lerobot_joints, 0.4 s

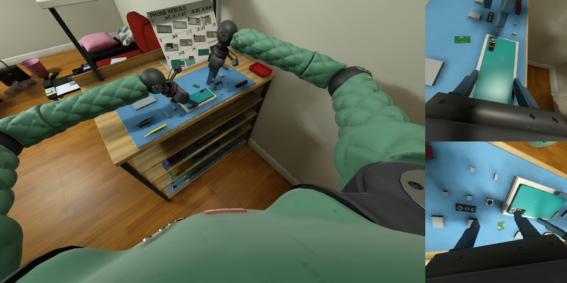R joints 71 46 -69 102 -92 84 -1, 798 -177 66, 4 31 -95, -81 57 16, 75. L joints 70 39 -79 119 65 -54 14, 698 -50 39, 28 -62 -74, -91 -41 0, 75. Torso joints 579. Base. Camera 130 -18 505, 54 -13 -83, -24 -97 0
{"right_j1.pos": 71.3, "right_j2.pos": 46.5, "right_j3.pos": -68.9, "right_j4.pos": 102.2, "right_j5.pos": -92.2, "right_j6.pos": 83.6, "right_j7.pos": -0.8, "right_grip.pos": 68, "left_j1.pos": 69.5, "left_j2.pos": 39.2, "left_j3.pos": -79.1, "left_j4.pos": 118.7, "left_j5.pos": 64.9, "left_j6.pos": -53.8, "left_j7.pos": 14.3, "left_grip.pos": 68, "t1.pos": 578.6, "forward.pos": 0.0, "left.pos": 0.0, "turn_left.pos": 0.0}

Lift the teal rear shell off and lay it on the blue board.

{"right_j1.pos": 67.6, "right_j2.pos": 47.1, "right_j3.pos": -65.6, "right_j4.pos": 103.6, "right_j5.pos": -85.9, "right_j6.pos": 78.8, "right_j7.pos": -16.7, "right_grip.pos": 68, "left_j1.pos": 69.3, "left_j2.pos": 39.0, "left_j3.pos": -79.4, "left_j4.pos": 118.3, "left_j5.pos": 64.8, "left_j6.pos": -53.9, "left_j7.pos": 14.2, "left_grip.pos": 64, "t1.pos": 578.0, "forward.pos": 0.0, "left.pos": -0.1, "turn_left.pos": 0.0}
